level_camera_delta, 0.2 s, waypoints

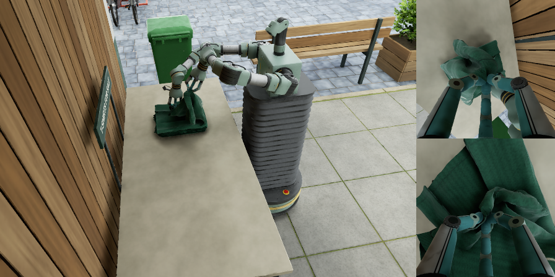R -267 1197 1716, -15 99 -7, 82 17 55, 3, tips 0 -11 144, 7 5 143, -7 4 143. L -142 986 1592, -49 87 -9, -81 -49 -34, 0, tips 0 10 144, 5 -4 142, -5 -2 142. Base. Camera 2117, -2 65 76, 100 4 0

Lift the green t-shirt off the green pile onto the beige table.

R506479516497504505516t500522486i476485480m525486479 L501497500499502500518t500480487i477514481m523512481 B500500500
